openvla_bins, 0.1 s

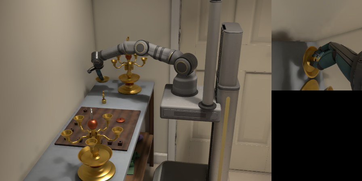R -224 -83 2062, 33 80 50, -35 -38 85, 13, tips 13 25 104, 20 50 105, 6 51 105. Base. Camera 857, -2 -91 -42

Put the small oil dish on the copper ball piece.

128 121 125 128 128 128 0 128 128 128 128 128 128 128 128 128 128 128 128
